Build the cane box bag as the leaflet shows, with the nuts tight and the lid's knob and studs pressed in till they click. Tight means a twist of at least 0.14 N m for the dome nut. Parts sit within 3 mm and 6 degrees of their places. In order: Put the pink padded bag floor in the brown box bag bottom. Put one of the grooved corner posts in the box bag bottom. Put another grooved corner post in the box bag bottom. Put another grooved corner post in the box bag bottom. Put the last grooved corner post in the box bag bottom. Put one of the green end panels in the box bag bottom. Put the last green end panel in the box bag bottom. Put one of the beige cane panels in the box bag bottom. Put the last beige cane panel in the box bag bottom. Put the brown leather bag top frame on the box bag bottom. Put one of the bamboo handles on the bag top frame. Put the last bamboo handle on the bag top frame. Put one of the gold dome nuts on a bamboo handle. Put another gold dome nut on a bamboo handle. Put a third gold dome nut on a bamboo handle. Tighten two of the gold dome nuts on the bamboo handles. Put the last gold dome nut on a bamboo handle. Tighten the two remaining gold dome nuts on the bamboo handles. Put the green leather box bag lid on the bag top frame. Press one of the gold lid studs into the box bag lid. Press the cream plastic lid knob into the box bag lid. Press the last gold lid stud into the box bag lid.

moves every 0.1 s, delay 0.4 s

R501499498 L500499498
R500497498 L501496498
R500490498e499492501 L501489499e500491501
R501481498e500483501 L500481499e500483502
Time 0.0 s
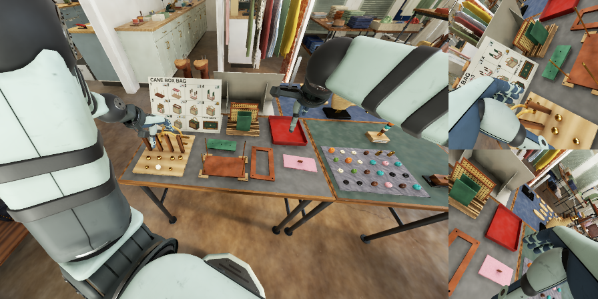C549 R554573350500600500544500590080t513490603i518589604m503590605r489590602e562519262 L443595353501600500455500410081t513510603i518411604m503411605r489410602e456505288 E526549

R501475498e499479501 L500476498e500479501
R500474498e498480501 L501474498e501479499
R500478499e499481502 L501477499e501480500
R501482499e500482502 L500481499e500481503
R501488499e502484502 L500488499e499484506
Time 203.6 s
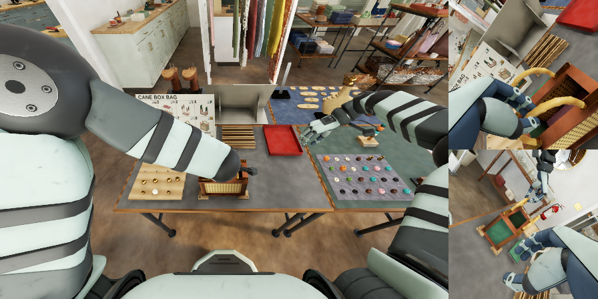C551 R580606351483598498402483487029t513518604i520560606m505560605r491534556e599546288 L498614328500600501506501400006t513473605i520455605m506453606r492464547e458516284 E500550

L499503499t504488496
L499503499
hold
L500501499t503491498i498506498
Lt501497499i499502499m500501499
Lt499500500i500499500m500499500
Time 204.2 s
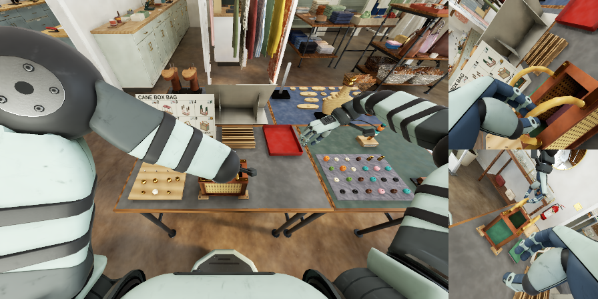C551 R580606351483598498402483487029t513518604i520560606m505560605r491534556e599546288 L498615328500600501506501400006t513473605i520455605m506453606r492464547e458517285 E500550

Lt500501500
Li500499500m500498500
Lt500501500i500499500m500498500
Lt500503500i500497500m500496500
Lt500506500i500491500m500492500r500501502
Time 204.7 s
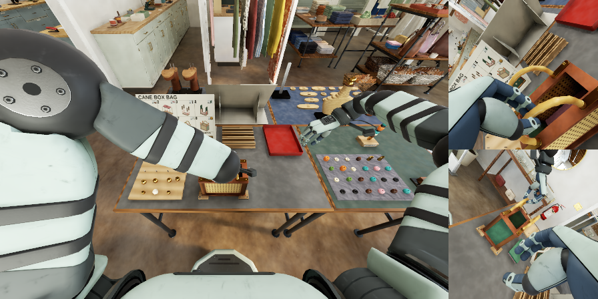C551 R580606351483598498402483487029t513518604i520560606m505560605r491534556e599546288 L498616328500600501506501400008t512474605i520454605m506453606r492464547e458517285 E500550

Lt500506500i500490500m500492500r500502505
Lt500504500r500502506
Lt500500499r500501505
Lt500499500r500500504
hold
hold
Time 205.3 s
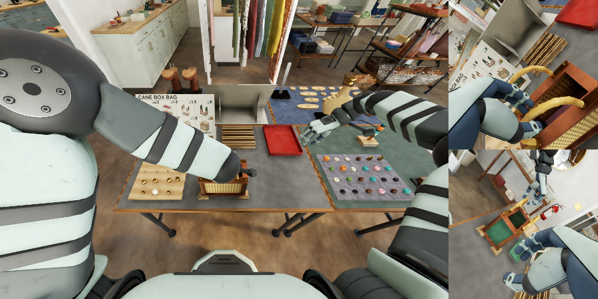C551 R580606351483598498402483487029t513518604i520560606m505560605r491534556e599546288 L498616328500600501506501400023t512480605i520445605m506444606r492466550e458517285 E500550

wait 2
L497483499t500502500i500497500m500497500
L492469500t500503500i500496500m500496500
L474473505500503500500
R496499497500502500500 L456487510500507500500
R481504493500509498500 L449506513500508500500
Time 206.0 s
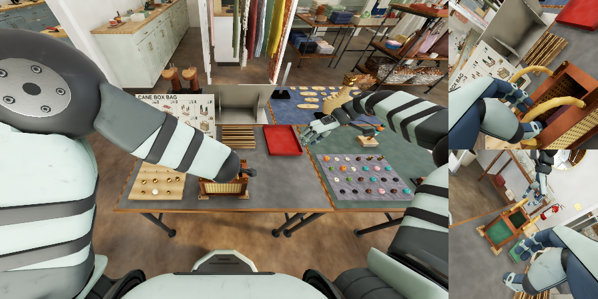C551 R580606351483598498402483487029t513518604i520560606m505560605r491534556e599546288 L498615328500600501506501400024t512479605i520443605m506442606r492466555e458517285 E500550

R465508488500516497500 L451522512499508500500
R454511481500522496500e526505471 L457534510499507500500e456526520
R447512478500526495500 L463541508500506500500e461532522
R445512477500528495500 L465544508500506500500e464535520
R443512478499529495500 L464544509500506500500e463537515
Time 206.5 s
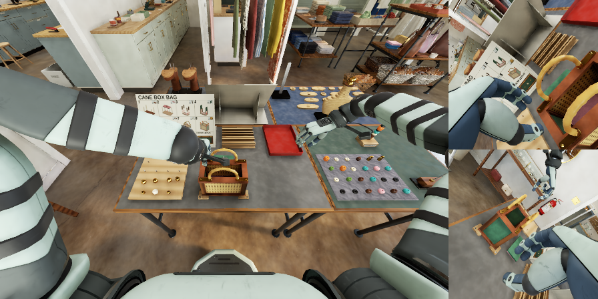C551 R575608349484599499401484497029t513518604i520560606m505560605r491534556e601545286 L480609333501600501497501400031t512482605i520439605m506439606r492466555e438513282 E500550

R442513479498529496500 L463544509500506500500e461539509
R441514479498528496500 L462545508500506500500e463541505
R442514479498528496500 L463544508500505500500e468539502
R447515480498527497500 L465542508500505500500e473537500
R463521486499519499500 L471534507500505501500e481530499
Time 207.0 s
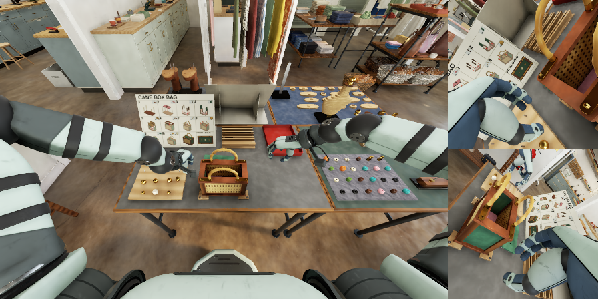C551 R546615339494600503411494546029t513518604i520560606m505560605r491534556e611548274 L460632339501600500485500401031t512482605i520439605m506438606r492466555e415530291 E500550

R481524492499510500500 L479525504501504501500e489522500
R495516496500505500500 L491513502501502500500e494512500
R501505499
R502500499500500500500
hold
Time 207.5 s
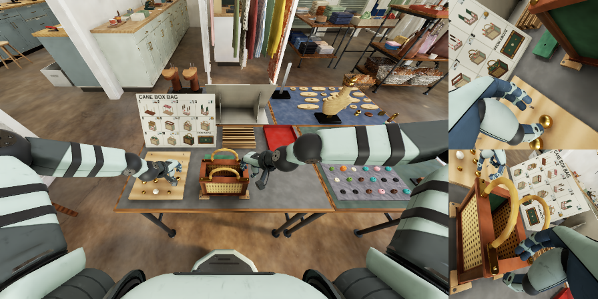C551 R521625329500600500439500579029t513518604i520560606m505560605r491534556e595539290 L443653343500600500475500403031t512482605i520439605m506438606r492466555e401549292 E500550

R500499499
hold
L500500499
hold
R501499499
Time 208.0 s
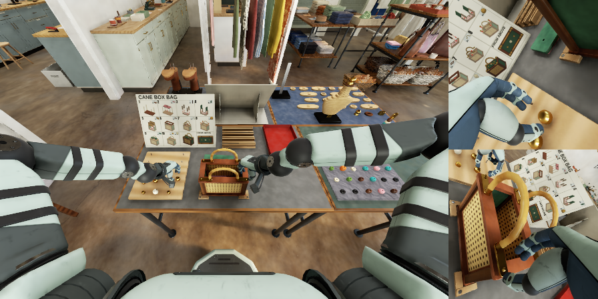C551 R520628329500600500441501581029t513518604i520560606m505560605r491534556e591541293 L441655344501600500474501403031t512482605i520439605m506438606r492466555e398553292 E500550

R501499499
R501499499
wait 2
L501511501t500499500i500502500m500502500
L501523503
L501524502
L500517500
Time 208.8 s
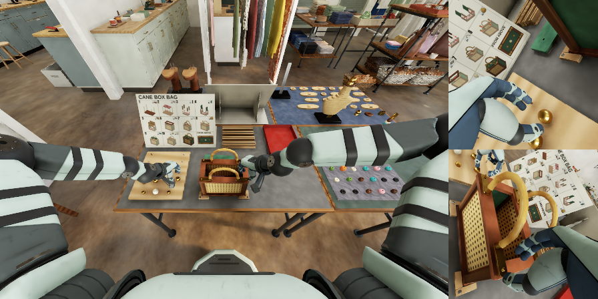C551 R520628329500600500441501581029t513518604i520560606m505560605r491534556e591541293 L441656344501600500474501403031t512482605i520439605m506438606r492466555e398553292 E500550

L500508499
hold
hold
Lt500497500i500502500m500503500
Lt500494500i500505500m500506500
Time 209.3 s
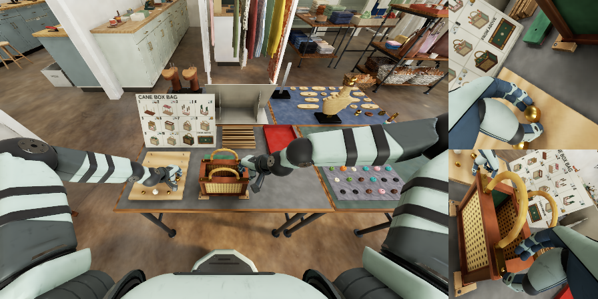C551 R520628329500600499441501581029t513518604i520560606m505560605r491534556e591541292 L441665345501600500474500403028t512481605i520441605m506440606r492466555e400559295 E500550

hold
Lt500494500i500505500m500506500
Lt500498499i499501500m500502499
Lt501494498i499503499m500503498r500500499
Lt501490497i499505499m499505498r500500497
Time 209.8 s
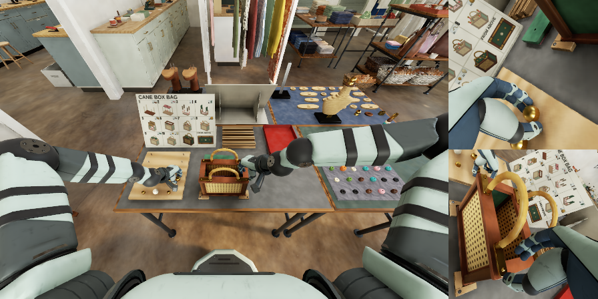C551 R520628329500600500441501581029t513518604i520560606m505560605r491534556e591541293 L441665345501600500474501403022t512478605i520444605m506444606r492466555e400560296 E500550

hold
hold
Lr500500498
Li499505498r500500498
Lt500491497r500500498
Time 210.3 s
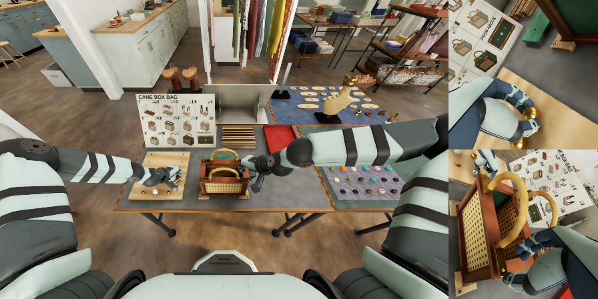C551 R520628329500600500441501581029t513518604i520560606m505560605r491534556e591541293 L441666345501600500474501403015t513475604i520446605m505448605r492466553e400560296 E500550

hold
Lt501490497r500500498
Li499506498
L501499499r500500498
L502499499m500504498r500499498
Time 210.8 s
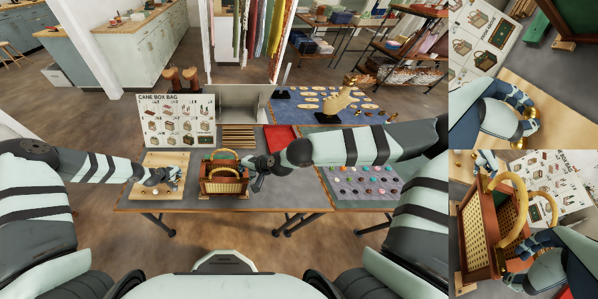C551 R520628329500600500441501581029t513518604i520560606m505560605r491534556e591541293 L441666345501600500474501403014t512474604i520446605m505448605r492466550e400560296 E500550

hold
hold
hold
R501504498t500497500i500503500m500503500 Lt501490498r499499499
R502508497t500495500i500505500m500505500
